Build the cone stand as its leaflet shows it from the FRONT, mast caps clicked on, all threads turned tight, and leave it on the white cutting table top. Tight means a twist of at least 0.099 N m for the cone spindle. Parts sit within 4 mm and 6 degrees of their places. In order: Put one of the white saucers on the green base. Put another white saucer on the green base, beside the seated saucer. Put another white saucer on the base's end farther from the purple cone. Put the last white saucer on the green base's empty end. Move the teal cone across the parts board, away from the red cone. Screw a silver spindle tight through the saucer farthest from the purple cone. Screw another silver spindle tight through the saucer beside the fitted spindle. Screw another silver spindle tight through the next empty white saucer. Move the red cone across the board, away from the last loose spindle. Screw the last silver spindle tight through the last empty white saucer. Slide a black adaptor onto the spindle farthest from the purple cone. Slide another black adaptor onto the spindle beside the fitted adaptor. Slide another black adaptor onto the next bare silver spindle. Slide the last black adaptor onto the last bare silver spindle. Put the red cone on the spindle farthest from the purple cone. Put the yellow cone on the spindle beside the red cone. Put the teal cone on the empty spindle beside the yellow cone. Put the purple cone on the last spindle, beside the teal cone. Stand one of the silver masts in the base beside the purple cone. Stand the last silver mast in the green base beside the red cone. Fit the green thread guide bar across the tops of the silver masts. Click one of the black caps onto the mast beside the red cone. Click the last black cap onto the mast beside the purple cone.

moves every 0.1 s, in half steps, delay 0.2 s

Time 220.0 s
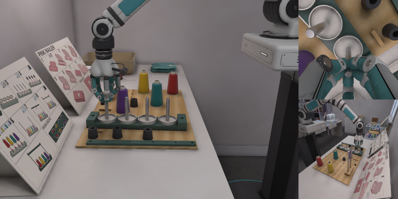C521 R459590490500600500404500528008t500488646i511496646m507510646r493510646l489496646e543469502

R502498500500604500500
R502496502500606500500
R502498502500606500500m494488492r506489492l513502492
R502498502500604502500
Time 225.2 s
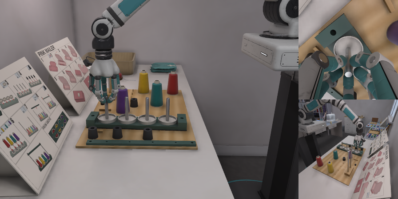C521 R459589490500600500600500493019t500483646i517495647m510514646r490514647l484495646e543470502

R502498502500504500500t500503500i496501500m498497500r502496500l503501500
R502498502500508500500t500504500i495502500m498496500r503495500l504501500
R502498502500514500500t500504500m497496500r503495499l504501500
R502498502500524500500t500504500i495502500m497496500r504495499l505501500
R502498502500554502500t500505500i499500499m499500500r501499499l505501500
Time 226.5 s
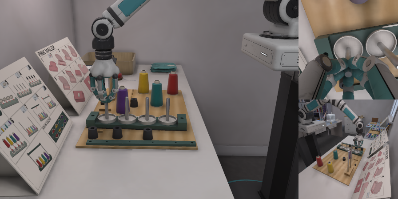C521 R459590490500600501520501402008t500488646i511496647m507509646r493509647l489496646e542470502

R502496502498604500500
R502498502498606500500
R502498500500606500500
R502496500500604500500
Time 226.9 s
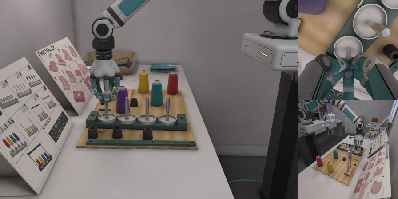C521 R459590490500600500445500416008t500488646i511496647m507509646r493510647l489496646e543470502

R502498500500604500500
R502498502500606500500
R502496502500606500500
R502498502500604502500
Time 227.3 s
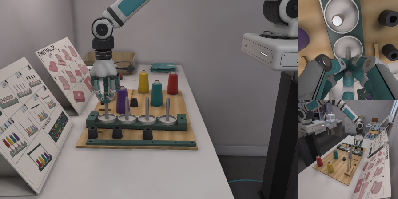C521 R459590490500600500402500480008t500488646i511496647m507509646r493509647l489496646e542470502

R502498500500604502500
R502498500500604500500
R502498500500604500500
R502498500500606500500
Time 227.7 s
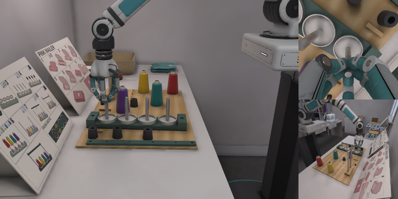C521 R459590490500600500416500555008t500488646i511496647m507509646r493509647l489496646e542470502

R502498502500606502500
R502498502500604502500
R502498502500604500500
R502498502498604500500
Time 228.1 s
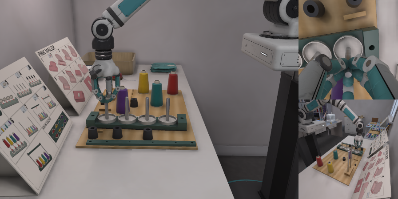C521 R459590490500600501479499598008t500488646i511496647m507509646r493510647l489496646e543470502

R502498500500606502500
R502498500500606502500
R502498500500604500500r508487491l513504492
R502498502500604500500
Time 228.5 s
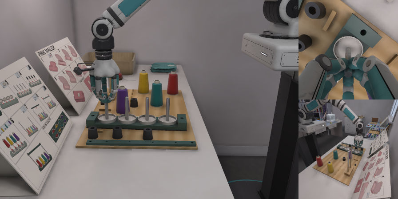C521 R459590490500600501555500584008t500488646i511496647m507510646r493510647l489496646e543470502

R502498502500578500500
R502498502500536500500
hold
hold
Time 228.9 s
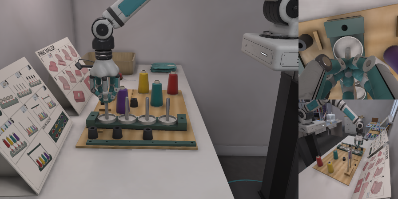C521 R459590490500600500594499535008t500488646i511496647m507510646r493509647l489496646e542470502

R502498500500496502500t500506497i491504495m494493495r505491494l509503495
R502498500500492502500t500502500i497501499m498498499r502497499l503501499
R502498502500486500500t500499500i501500500m501500500r500501500l499500500
R502498502500476500500
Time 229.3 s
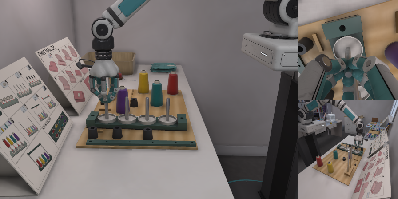C521 R459590490500600501593500536009t500488646i512496647m507510646r493510647l489496646e543470502

R502498502498446500500t500499499m500500499r500500499l499500499
R502498502498414500500i501499499m501501499r500501499
R502498502500400500500t500497499i503498499m502502499r498502499l497499499
R502498500500396500500t500497500r498503500l497499500
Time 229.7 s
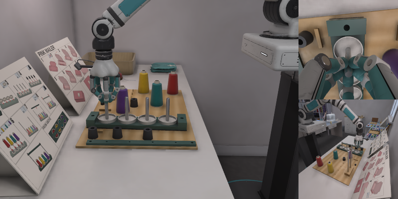C521 R459590490500600500572500569012t500486646i513496647m508511646r492511647l487496646e542470502

R502498500500396500500t500498500i502499500r499502500
R502498502500396500500i502500501m501501501r499502501
R504498503500396500500t500499501r499501500
R504498503500396500500
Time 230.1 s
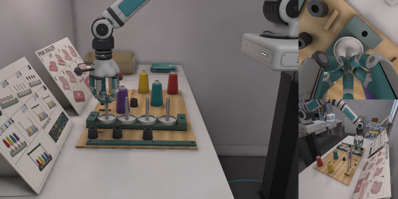C521 R459590490500600500503500600017t500484646i516494646m510513646r490514647l484495646e542470502

R502498502500396500500m500501500
R502498502500396500500
R502498502500396500500
R502496502500396500500l499500501
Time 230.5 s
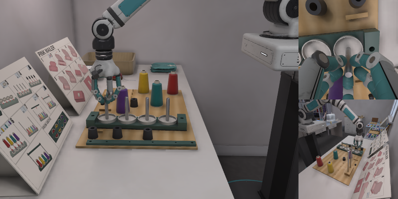C521 R459590490500600500439500579019t500483647i517495647m510514647r489514647l484495646e543470502

R502496502500396500500
R502498500500396500500
R502498500500396500500
R502498502500396500500
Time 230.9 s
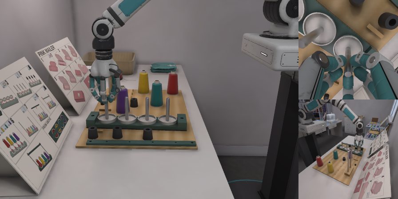C521 R459590490500600500401500514020t500482647i517495647m510514647r489514647l483495647e543470502

R502498502500396500500
R502498502500396500500
R502498502500396500500
R502498502500396500500
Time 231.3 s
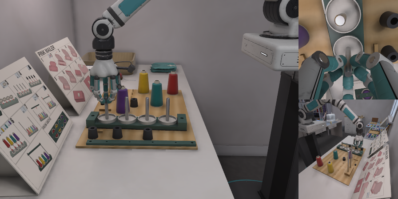C521 R459590490500600500420500440020t500482647i517495647m510514647r489514647l483495647e543470502

R502498500500396500500
R504498501500396500500
R504498503500402500500
R502498502500436500500
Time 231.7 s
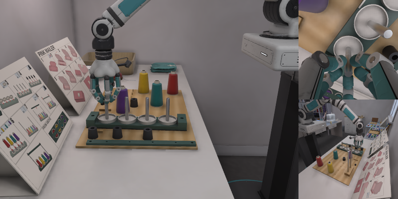C521 R459590490500600500495500400020t500482647i517495647m510514647r489514647l483495647e542470502

R502498502500474500500
hold
hold
R502496502500506500500t500501500i498500500m499499500r501499500l502501500
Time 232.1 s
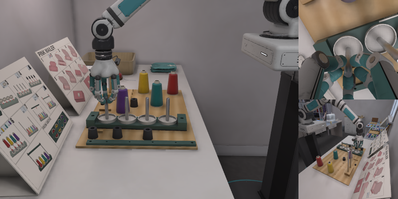C521 R459590490500600500524500403020t500482647i517495647m510514647r489514647l483495647e542470502

R502496502500510500500t500505500i495502500m497496500r503496500l505502500
R502498500500514502500t500505500i495502500l506502500
R502498500500522502500t500505500i494502500m497496500r503496500l506502500
R502498502500554500500t500502500i494502500m497496500r504495500l506502500
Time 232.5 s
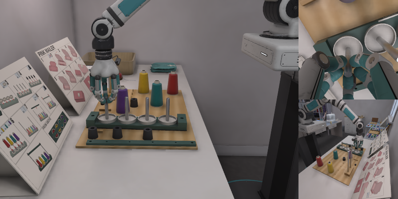C521 R459590490500600500519500402015t500485647i514495647m509513647r491512647l486496647e543470502

R502498502500588500500t500500499i499500499l501500499
R502500500500602500500t500505497i493503495m496495496r503495496l508502495
R502500500500606500500t500512494i483506489m490487490r509487490l517505489
R502498502500606500500t500518489i475509482m486482483r513481483l525508482
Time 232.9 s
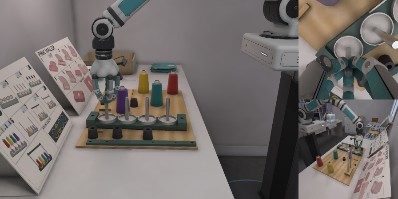C521 R459590490500600500472500404010t500486647i513495648m508510648r493510648l488496648e543470502

R502498502500606500500t500519488i474509481m485480482r515479482l527508480
R502498502500606500500
R502496502498606502500l526507481
R502496500498606502500
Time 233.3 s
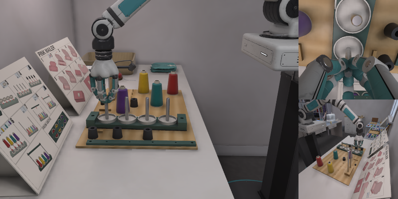C521 R459590490500600501412501453007t500489646i511496647m507509646r494509647l489497647e542470502

R502496500500606500500
R502496500500606500500
R502496500500606500500
R502496502500606502500
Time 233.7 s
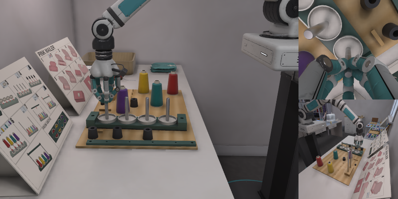C521 R459590490500600501404500529007t500489646i511496647m507509646r494509647l489497647e542470502

R502496502500606502500
R502496500500606500500r514479482l527506481
R502496500498606500500
R502496500500606502500
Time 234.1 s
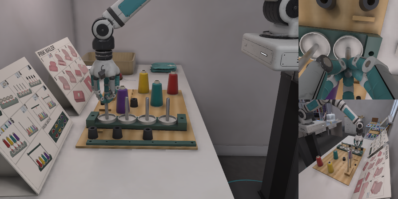C521 R459590490500600501454500589007t500489646i511496647m507509646r494509647l489497647e542470502

R502496502500606502500
R502496502500602500500
R502496502500588500500
R502496500500574500500
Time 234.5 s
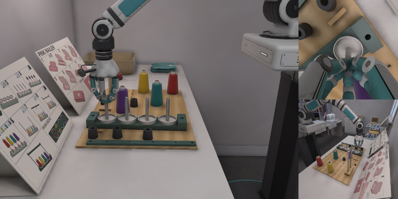C521 R459590490500600500530500595007t500489646i511496647m507509646r494509646l489497647e542470502

R502496500500566502500t500517489i475511481m483481482l527503481
R502496502500564502500m482482482r511477482l527501482
R502496502500566500500
R500496502500560500500i476514481m480484482r509476482l527499482
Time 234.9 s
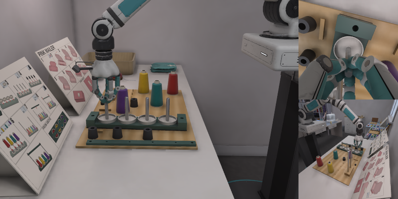C521 R459590490500600500576500565007t500489646i510494647m509507646r496510646l489500647e543470502

R502496502500536500500i477516481r507476482l527497482
Rm478485482r506475482l527495482
hold
Rt501517489i477517481m478486483r505475483l528493482
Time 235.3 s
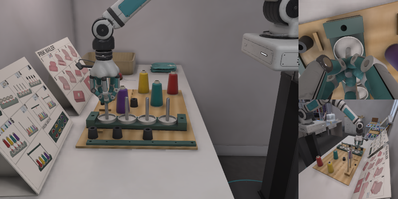C521 R459590490500600500593500536007t500489646i510493647m510506646r497511646l489501646e543470502

hold
Rt501517490i477516481m479486483r506476483l527494483
R502494502500502500500t500508495i488507492m490492493r504489493l513499493
Rt500500499i499500500m500499500r501500500l500501500
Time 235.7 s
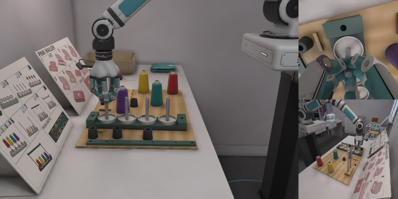C521 R459590490500600500593500536007t500488646i510494647m510507646r497511646l489500646e543470502

R502496502500502500500t500499500i501500500m500501500r499500500l499500500
R502496502500502500500r499500500
R502498502500502500500t500500499i500500499m500501499r499500499l500499499
R502498502500502500500t500499499i501500499m500501499r499500499l500498499
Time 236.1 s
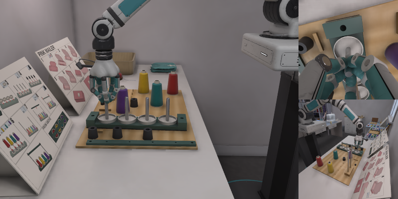C521 R459590490500600500594500535011t500486647i512493648m511508647r496513647l487501647e543470502

R502496502t500495499i505499499m502505499r496503499l496496499
R502494500t500492500i508499499m503509500r492506499l491493499
R505478497500498500500t500489501i511499500m504511501r490508501l488492500
R508454491500496500500t500489501i511498500m505511501r491508501l489494500
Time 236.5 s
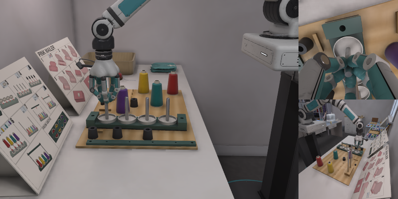C521 R459590490500600500594500534016t500483646i515492646m512510645r494514645l485498646e543470502

R513442480500494500500t500493501i508499501m503507501l493497501
R520444467498492500500t500497500
R523468457498492500500i502500500
R524496455500492500500
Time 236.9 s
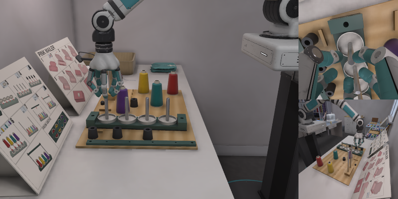C521 R460581487500600500593500538040t500472647i526491647m516522646r484522646l473491646e547463500

R526530452500490500500
R527554448500490500500
R529568446500490500500
R528570452500492500500
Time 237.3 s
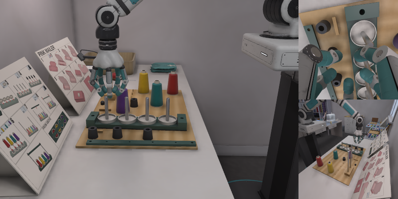C521 R465582476500600500590500544041t500472647i527491646m517522647r484523646l473491647e548463495

R523564461498494500500
R514554474498494500500
R509534485
hold
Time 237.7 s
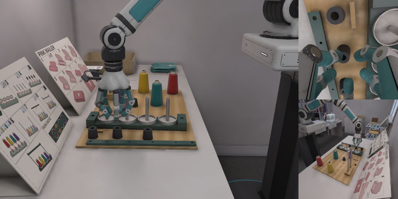C521 R470597466501600500587500549041t500472647i527491646m517522647r484523646l473491647e545471489

hold
R504498503
R504508503
R502516502
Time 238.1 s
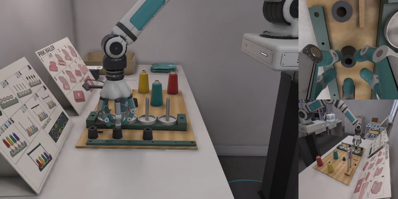C521 R471600465500600500587500550041t500472647i527491646m517522647r484523646l473491647e545471489

R502524502
R502526502
R502522502
R502518502
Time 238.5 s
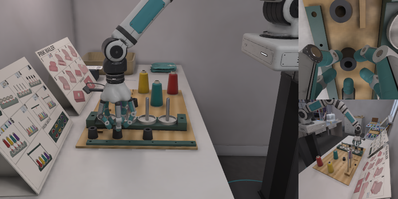C521 R471605465501600500587500550041t500472647i527491646m517522647r484523646l473491647e543475488

hold
hold
hold
hold
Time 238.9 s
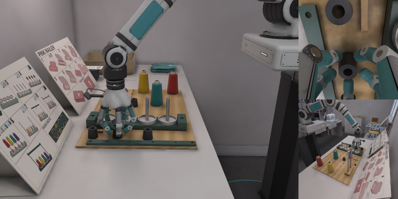C521 R471608465500600500587500550041t500472647i527491646m517522647r484523646l473491647e543477488

Rt500503500i497501500m498497500r501497500l503501500
Rt500505500i496502500m497496500r502496500l505501500
Rt500505500i496502500m497496500l505502500
Rt500505500i495502500m497496500r503496500l505502500
Rt500505500i495501500m497496500r503496500l505502500
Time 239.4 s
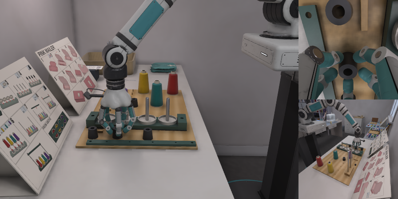C521 R471608465500600500587500550033t500476647i524492647m514519647r485520646l477492647e543477488

Rt500505500i495501500m497496500l505502500
Rt500501499i499500499m498498499r501499499l502500499
Rt500505497i494502497m495493496r504494497l508502496
Rt500509495i488504493m491488492r507490493l513504492
Rt500512494i485505492m490486491r509487492l516505491
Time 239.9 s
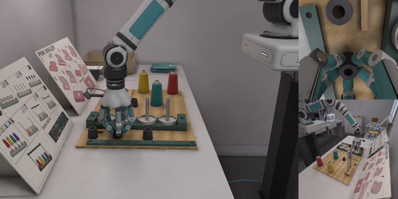C521 R471608465500600500587500550028t500478647i521493647m513517647r487518647l479493647e543476488

R508484503
R515460509r509489493
R530436515500500502500t500510495
R549424524i486503493l514506492
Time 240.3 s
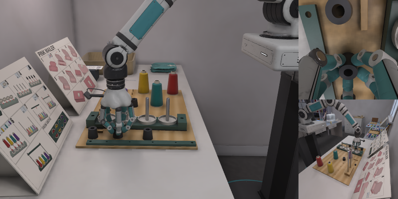C521 R472606465500600500587500550025t500480646i520494646m512517647r487516646l480493646e544473489

R560420530
R564422533
R567428535
R573434538500502498500
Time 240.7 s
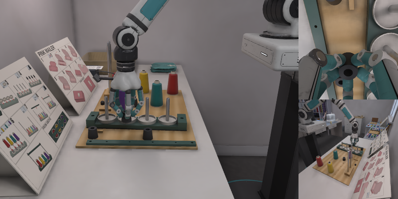C521 R482591470499600500587501550026t500479646i520494646m512517647r487517646l480494646e555455493

R579442539
R583454540
R584470542
R582488542
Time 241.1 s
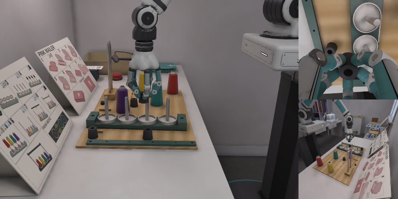C521 R498577478499600500587501549026t500479646i520494646m512517647r487517646l480494646e568440498

R567508535
R547524524
R528526515
hold
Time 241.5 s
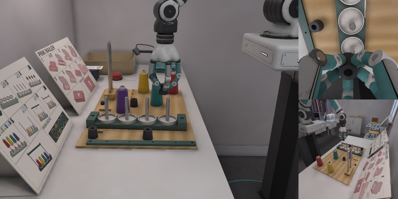C521 R514577486499600500587501549026t500479646i520494646m512517647r487517646l480494646e575434502

R506502503
hold
hold
R500498502500502500500m492486491r509490493l514506492
